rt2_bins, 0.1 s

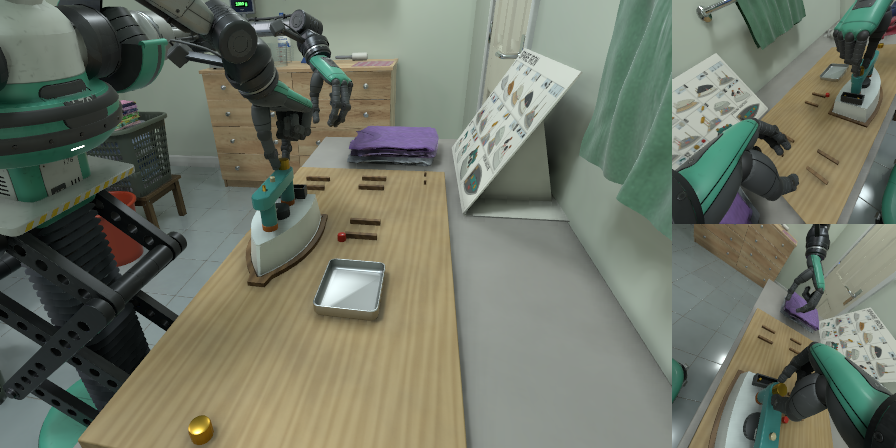R 440 50 157, 0 3 -100, 21 98 3, 11, tips 14 27 125, 16 60 126, 7 45 63, -10 42 56, -22 42 51. L 450 312 156, -12 -23 -96, -87 49 -1, 36, tips 15 -21 125, 24 -73 126, 7 -72 126, -10 -40 66, -21 -39 59. Base. Camera 669 -533 364, -21 85 -48, 98 21 -4

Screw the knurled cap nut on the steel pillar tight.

0 128 127 128 128 128 172 211 128 124 128 128 131 128 128 128 130 128 128 129 128 127 129 128 128 128 128 128 128 158 128 128 128 128 128 128 128 128 128 128 128 128 128 128 128 128 128 128
